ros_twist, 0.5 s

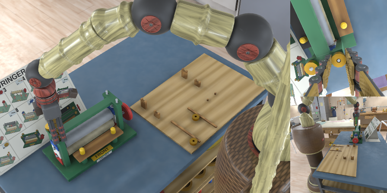R 611 411 1052, 1 0 -100, -94 35 -1, 27. Base. Camera -245 782 2110, 52 -47 -71, -70 -71 -4

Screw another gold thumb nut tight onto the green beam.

twist: {linear: {x: 0.000, y: 0.000, z: 0.000}, angular: {x: 0.02, y: 0.00, z: -2.21}}
gripper: {position: 0.019}
cmd_vel: {linear: {x: 0.000, y: 0.000}, angular: {z: 0.000}}
